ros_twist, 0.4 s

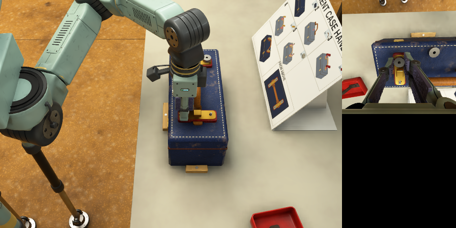R 590 20 964, 0 0 -100, 12 99 0, 22. Base. Camera 521 -524 1639, 4 62 -78, 100 -8 -1

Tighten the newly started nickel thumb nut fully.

twist: {linear: {x: 0.000, y: 0.000, z: 0.000}, angular: {x: 0.00, y: 0.00, z: 0.01}}
gripper: {position: 0.033}
cmd_vel: {linear: {x: 0.000, y: 0.000}, angular: {z: 0.000}}
